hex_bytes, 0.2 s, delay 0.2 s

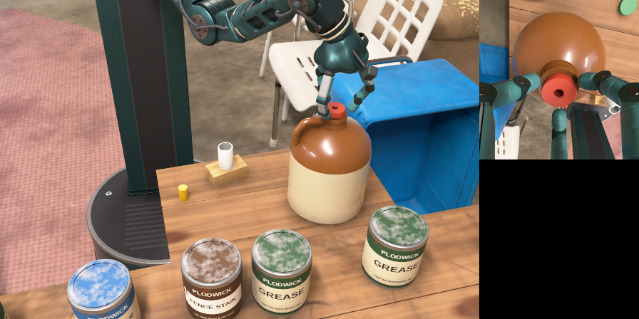R 178 581 864, 0 100 0, -99 0 10, 49, tips 0 -33 152, 29 17 152, -28 16 152. Camera 1521, -1 64 77, 100 2 0

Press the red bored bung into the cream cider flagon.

8007FD7EB800800800A9A800800800800800800800800800
